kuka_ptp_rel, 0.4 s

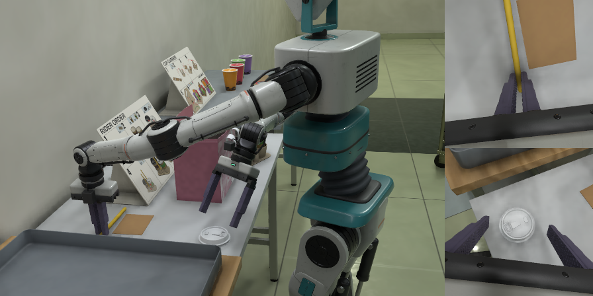R joints 50 -7 -94 98 -146 65 30, 262 252 68, 14 55 -82, 97 -24 0, 120. L joints 64 40 -75 43 -99 73 -70, 572 418 14, 2 -6 -100, -95 -33 0, 10. Torso joints 395. Base. Camera -485 1319 775, 52 -77 -36, -84 -54 -5

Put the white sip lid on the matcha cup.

R: PTP_REL {A1 -0.93, A2 -0.36, A3 -0.82, A4 -1.14, A5 -1.21, A6 -0.74, A7 0.55}
L: PTP_REL {A1 -0.01, A2 0.05, A3 0.01, A4 0.07, A5 0.00, A6 0.00, A7 0.02}
L: GRIP(8.2)
